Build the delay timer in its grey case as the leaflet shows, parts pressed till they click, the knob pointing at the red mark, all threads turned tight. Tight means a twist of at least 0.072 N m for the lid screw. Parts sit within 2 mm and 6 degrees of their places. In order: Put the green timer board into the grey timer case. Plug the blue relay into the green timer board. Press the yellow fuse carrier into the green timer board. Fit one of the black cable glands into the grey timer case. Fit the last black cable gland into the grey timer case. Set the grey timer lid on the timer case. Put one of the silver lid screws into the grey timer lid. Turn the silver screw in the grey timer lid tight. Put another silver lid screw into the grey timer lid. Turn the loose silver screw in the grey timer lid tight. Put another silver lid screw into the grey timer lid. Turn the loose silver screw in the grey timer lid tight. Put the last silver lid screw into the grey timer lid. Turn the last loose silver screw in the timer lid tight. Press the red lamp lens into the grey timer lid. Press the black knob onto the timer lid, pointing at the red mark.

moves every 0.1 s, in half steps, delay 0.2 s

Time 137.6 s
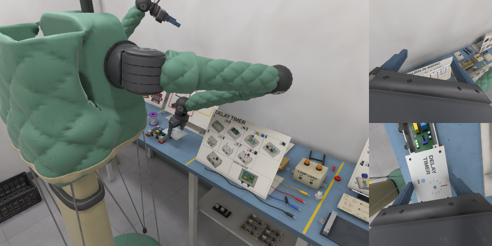C530 R486689560476594524571500571089e590580481 L492548634583550523522509403110e361610635

hold
R498498496
hold
hold
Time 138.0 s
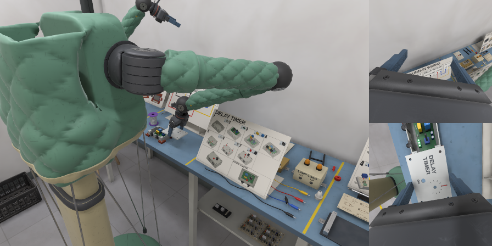C530 R486689560475594523569500573089e590579482 L492548634583550523522509403110e361610635

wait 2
R489498506
R477500520
R456500538e470512559
R441500552e459516573
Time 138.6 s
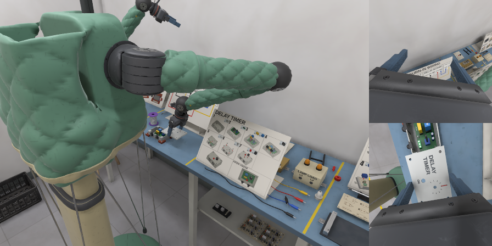C530 R484689562475594523569500573089e589580485 L492548634583550523522509403110e361610635

R434502559e454522577
R437504556e452522572
R449504546e457516561
R461508535e465516546
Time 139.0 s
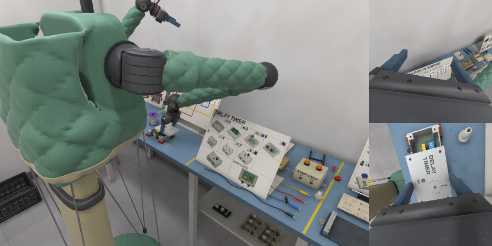C530 R471691574475594523569500573089e580584500 L492548634583550523522509403110e361610635

R468512528e468522536
R472512523e472520532
R480508517e479512524
R485506511e485508517
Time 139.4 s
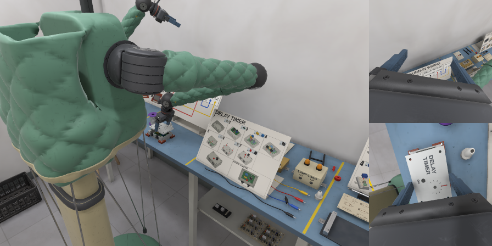C530 R463693581475594523569500573089e573587508 L492548634583550523522509403110e362610635

hold
hold
hold
R500504497
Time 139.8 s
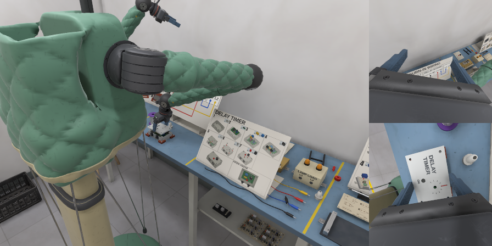C530 R461695583475594524569500573089e572588510 L492548634583550523522509403110e362610635

R500512497
R500514497
R500510497
R500504497
hold
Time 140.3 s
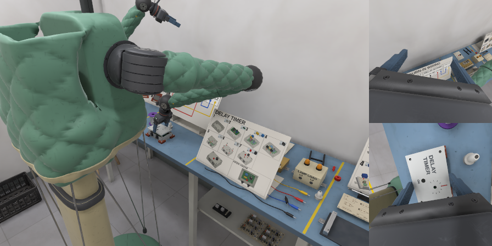C530 R461697583475594523569500573089e571591510 L492548634583550523522509403110e361610635

hold
R500504497
R500512497
R500514497
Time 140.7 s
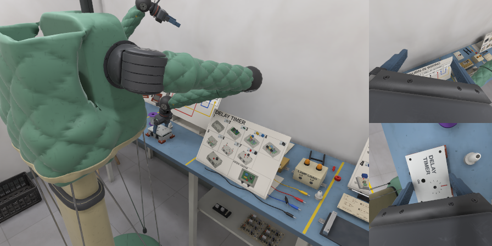C530 R461698583475594523569500573089e571591510 L492548634583550523522509403110e362610635

R500512497
hold
hold
hold
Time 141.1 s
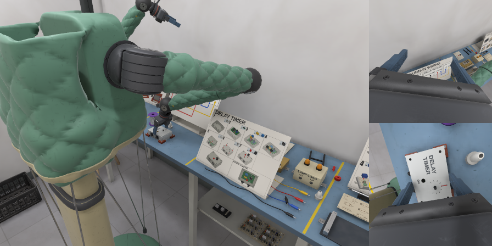C530 R461700583475594523569500573089e570593510 L492548634583550523522509403110e361610635

R501502496
R501498496501500498513
hold
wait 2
R498494496
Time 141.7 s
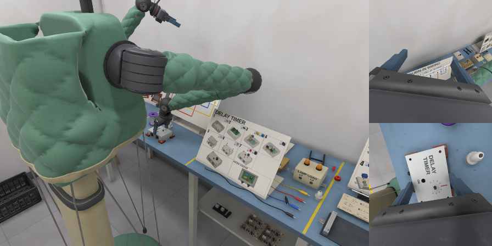C530 R461700583475594524569500573101e571593509 L492548634583550523522509403110e362610635

R498482496e499486507
R500464497e505472507
R511438496500496500500e513450503
R524418491498490499500e521424500
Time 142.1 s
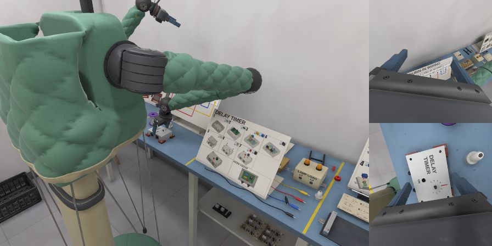C530 R461698583475594524569500573102e571590510 L492548634583550523522509403110e361610635

R533402489497486497500
R537396488497482497500
R539396486498482496500e527406481
R542394486498482496500e524402479
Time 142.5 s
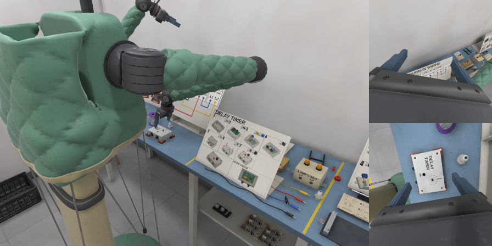C530 R467681582475594521563500578102e577573508 L492548634583550523522509403110e362610635

R539396486495482496500
R540394487495482496460
R543398487497482497460
R549402484498480496460e524432455
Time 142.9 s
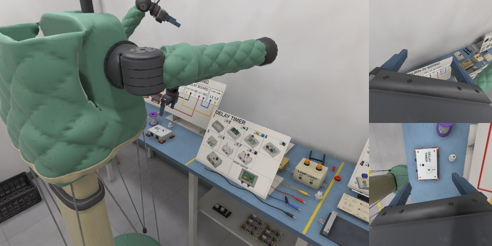C530 R475659580475595516552499585102e582553502 L492548634583550523522509403110e361610635

R554414484498480496460
R561424482497482495460
R568436480495482496460
R574442480498482496480
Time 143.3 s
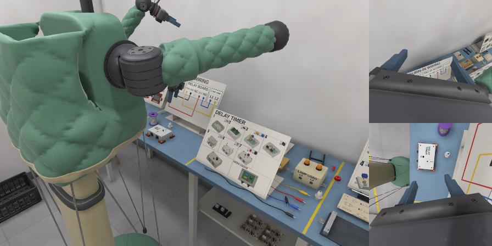C530 R486640577476596511540499592051e587539491 L492548634583550523522509403110e361610635

R582454479498482496500
R584468478498482496500e522490442
R592480477498482496500e520498443
R599486475498484496500e520504441
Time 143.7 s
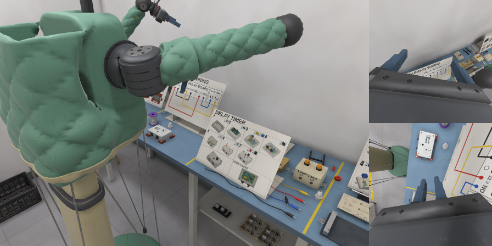C530 R502630573477597507527499596020e593534477 L492548634583550523522509403110e361610635

R603492474498484496500e520512441
R603498474500482494500e518512444
R606498473500482494500e515514447
R606498473500482494500e512510450
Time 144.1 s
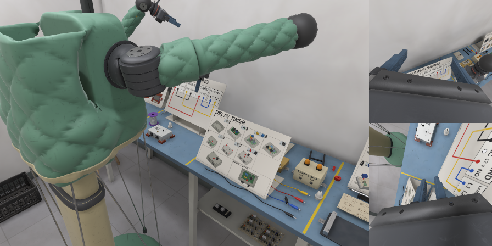C530 R523627569479598503515500599020e597534462 L492548634583550523522509403110e361610635

R606498473500482494500
R609496473500482494500
R612498473500482494500
R610498472500482494500e506510463
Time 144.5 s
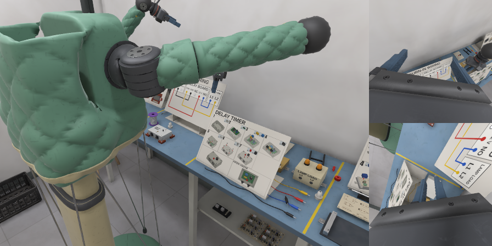C530 R546628564482598501501499600020e600536448 L492548634583550523522509403110e361610635

R610498472500482494500e505510467
R612498473501482496500e504510471
R606502473501482496500
R602506475500484494500
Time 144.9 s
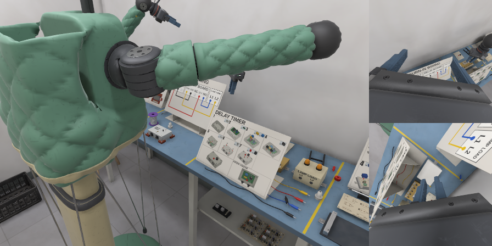C530 R569628558486599499488499599020e601537438 L492548634583550523522509403110e361610635

R594516478500484494500
R587524480501482496500e502516501
R578536481502482494500e502518507
R571542483502482494500e503530508
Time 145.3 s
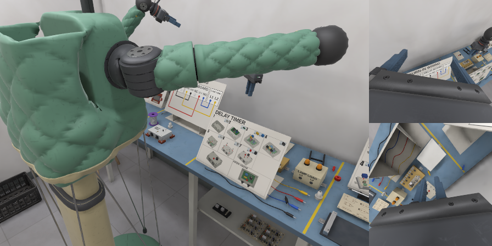C530 R591631554488599497475500597020e602540432 L492548633583550523522509403110e361610635

R564556482500482494500e504538514
R559566485502482494500e503538521
R549576490502480494500
R542586489502480494500
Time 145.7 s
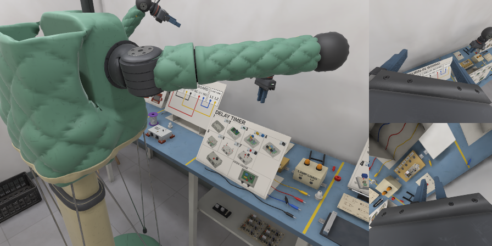C530 R606641550492600497462500593020e602545431 L493548633583550523522509403110e361610635

R535592491502482494500
R532598491502482494500e501552538
R528600493504482495500e498550541
R528600493504482495500
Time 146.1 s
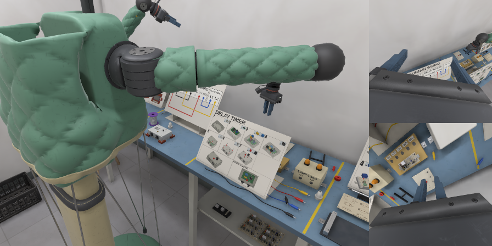C530 R615661548496600498450500586020e603555434 L493548633583550523522509403110e361610635

R528594493501482496500
R525584493501484496500
R518562497503488497500
R511544496503492497500
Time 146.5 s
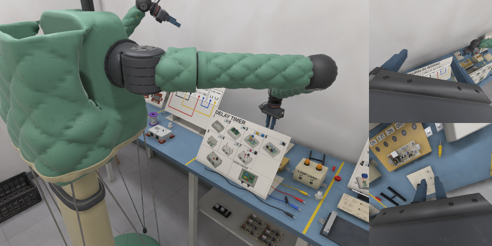C530 R622682547498600499438500579020e602564439 L492548633583550523522509403110e360610635

R507532495
R507524495501498498500
R505516497
R503512497
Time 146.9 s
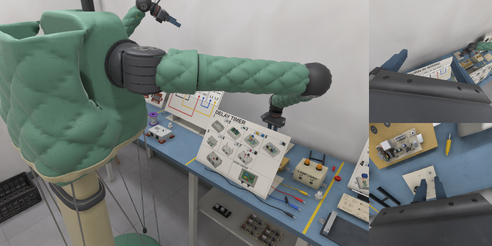C530 R624692547500600500435500576020e602569441 L493548633583550523522509403110e360609635

R501504498
hold
hold
hold
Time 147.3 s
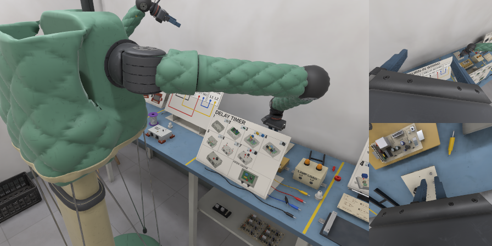C530 R625694547500600500434500575020e601570441 L493548633583550523522509403110e360609635

hold
hold
R498498499
R497496500
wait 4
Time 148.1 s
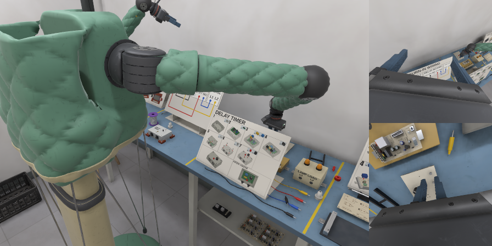C530 R625694547500600500434500575020e601570441 L493548633583550523522509403110e360609635

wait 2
R497510497
R497524497
R496534499
R496538499
R496534499
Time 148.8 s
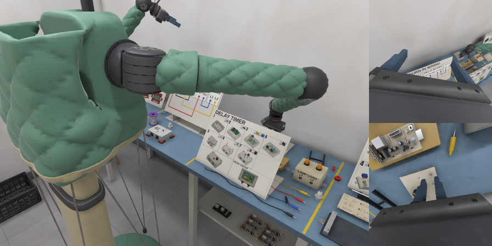C530 R625699547500600500434500576020e601573443 L493548633583550523522509403110e360609635

R498526499
R497520497
R498514499
hold
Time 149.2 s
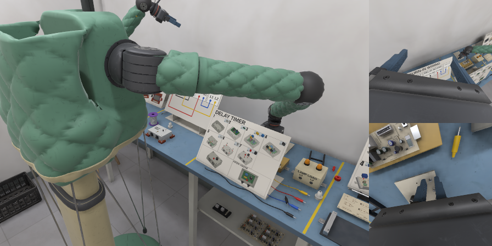C530 R625706547500600500434500575020e600577445 L493548633583550523522509403110e360609635

R498500499
hold
R498496499500500500480
R498496499
hold
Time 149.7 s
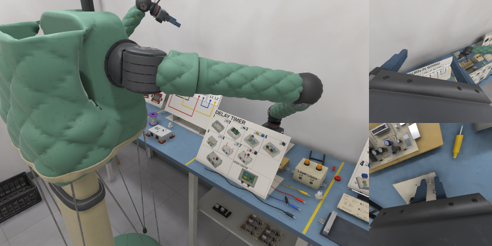C530 R625707547500600500434500575020e600578445 L493548633583550523522509403110e360609635

hold
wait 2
R498484499
R496466499
R490448502500496500500
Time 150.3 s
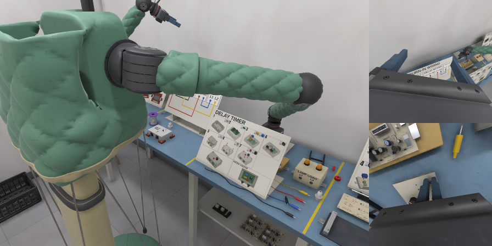C530 R625706547500600500434500575008e600577445 L493548633583550523522509403110e360609635

R482432503500492500500e505470504
R471416506500490500500
R462398510500486500500
R458390511500484500500
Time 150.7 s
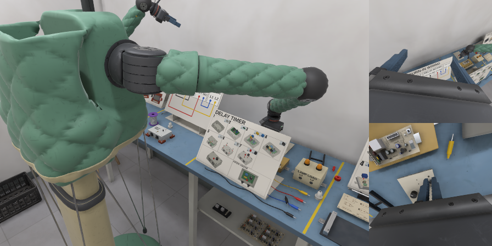C530 R621693548500600500431500572008e602570441 L493548633583550523522509403110e360610635

R458392511500484500500
R457394513499484502500e502454504
R454398513497484500500e501454511
R449402516497484500500e499460510
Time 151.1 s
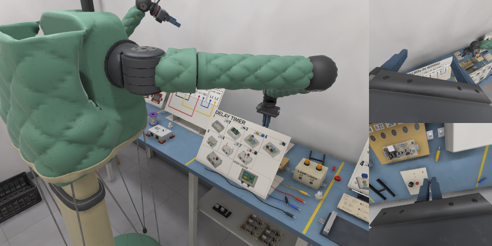C530 R613671550500600501423500564008e603558436 L492547633583550523522509403110e360610635

R443416516500486500500e498466517
R436426518500486500500
R429434520499484502500
R424446523499484502500
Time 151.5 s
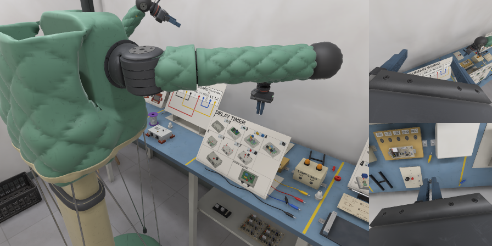C530 R601653554501600500416500555008e602549436 L493548633583550523522509403110e361610635

R415458524500484500500
R408470526500484500500
R403478529500484500500e494492561
R399488531500484500500e492494570
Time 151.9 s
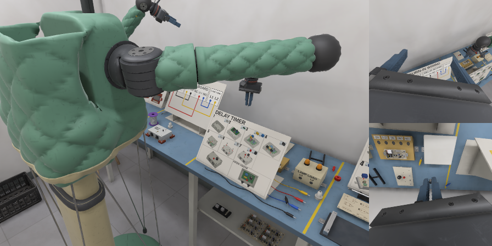C530 R584644560501600500410501544008e602545441 L492548633583550523522509403110e361610635

R394492532502484501500e490502571
R390498531500484503500e488508574
R392496532500486500500e484502582
R390498531500486500500
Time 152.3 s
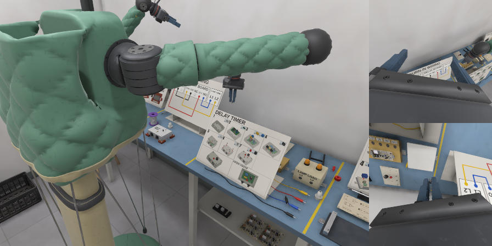C530 R561643567500600500406500534008e600543454 L492548634583550523522509403110e360609635

R393496531500484500500
R390498531502484501500
R389498530502484501500e470510591
R391498530500484500500e468508591
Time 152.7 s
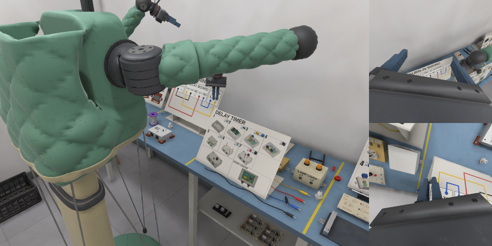C530 R538643574501600500403501523008e596544470 L492548634583550523522509403110e360610635

R390498531500484500500e463506593
R392498532502484501500e460512590
R390496531502484501500e457512588
R391498530500484500500e452512591
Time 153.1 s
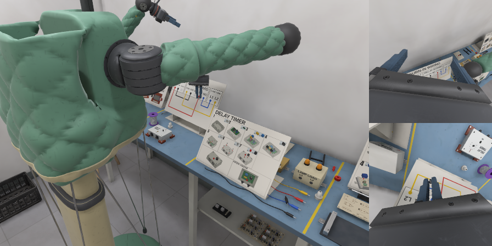C530 R515643581500600500401500511008e589543488 L492548634583550523522509403110e361610635

R391500530500484500500
R392504532502484501500
R394514529502484501500
R407524524500484500500
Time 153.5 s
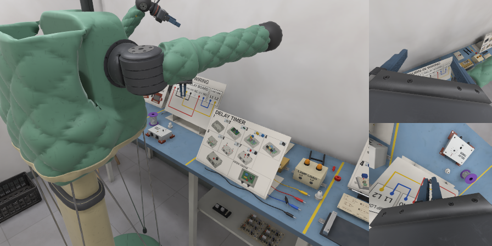C530 R492644589500600500400500500008e578545507 L492548634583550523522509403110e361609635

R416534522500484500500
R429544520502484501500e449540561
R434556517502482501500e448544556 Le503506497
R446566513502484501500
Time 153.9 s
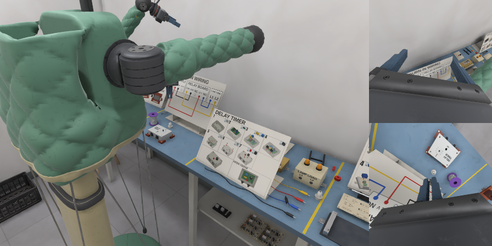C530 R474651594500600500401500488008e567551521 L492548634583550523522509403110e361609635

R455578509500484500500
R462588510500484500500
R468598506500484500500
R471594506503486500500
